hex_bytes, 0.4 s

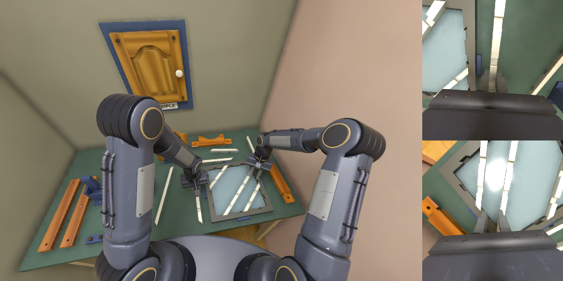R 219 704 405, -9 98 -20, -93 -1 38, 23. L -71 703 333, 3 100 0, -98 3 -19, 13. Base. Camera 769, 0 74 68, 100 0 0

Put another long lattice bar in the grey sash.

35B9007108C95BD529CA376748482286182EB90FF8800800800
